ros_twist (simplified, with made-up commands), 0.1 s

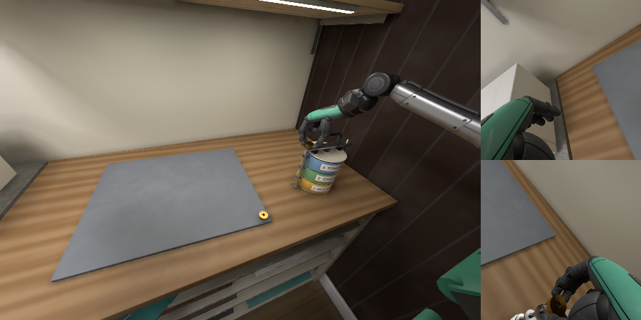R 498 -429 197, 0 -1 -100, 94 35 0, 20, tips 15 30 124, 24 65 125, 6 65 125, -10 40 63, -21 40 57. L 418 331 314, 0 0 -100, -98 -17 0, 96, tips 15 12 123, 21 -106 124, 4 -106 125, -13 -107 122, -28 -104 102. Base. Camera 149 -34 461, 74 -32 -59, -36 -93 5

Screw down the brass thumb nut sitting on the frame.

right_twist: {linear: {x: 0.008, y: -0.003, z: -0.001}, angular: {x: 0.04, y: -0.06, z: -1.87}}
right_gripper: {position: 0.005}
right_thumb: {thumb_x: 0.000, thumb_y: 0.000, thumb_z: 0.000}
right_index: {index_x: 0.000, index_y: 0.000, index_z: 0.000}
right_middle: {middle_x: 0.000, middle_y: 0.000, middle_z: 0.000}
right_ring: {ring_x: 0.000, ring_y: 0.000, ring_z: 0.000}
right_little: {little_x: 0.000, little_y: 0.000, little_z: 0.000}
left_twist: {linear: {x: 0.000, y: 0.000, z: 0.000}, angular: {x: 0.00, y: 0.00, z: 0.00}}
left_gripper: {position: 0.096}
left_thumb: {thumb_x: 0.000, thumb_y: 0.000, thumb_z: 0.000}
left_index: {index_x: 0.000, index_y: 0.000, index_z: 0.000}
left_middle: {middle_x: 0.000, middle_y: 0.000, middle_z: 0.000}
left_ring: {ring_x: 0.000, ring_y: 0.000, ring_z: 0.000}
left_little: {little_x: 0.000, little_y: 0.000, little_z: 0.000}
cmd_vel: {linear: {x: 0.000, y: 0.000}, angular: {z: 0.00}}
